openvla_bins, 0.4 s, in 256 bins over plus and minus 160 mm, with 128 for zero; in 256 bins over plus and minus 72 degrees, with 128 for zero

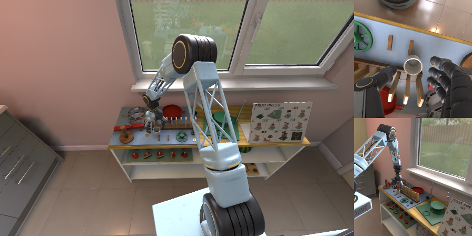R -154 67 1075, 0 69 72, -98 14 -14, 82, tips 0 -54 176, 30 51 178, 0 51 178, -30 51 178. Camera 918, 0 -69 -72

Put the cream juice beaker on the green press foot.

127 141 143 128 128 128 100 128 139 128 128 118 128 128 118 128 128 118 128
